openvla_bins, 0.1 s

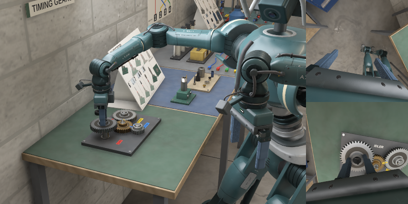R -188 68 1506, 0 90 43, 0 -43 90, 35. L 223 113 942, 0 91 42, -29 -40 87, 110. Base. Camera 789, 0 -91 -42

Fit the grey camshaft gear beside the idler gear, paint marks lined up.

129 129 128 128 128 129 0 128 128 128 128 128 128 255 128 128 128
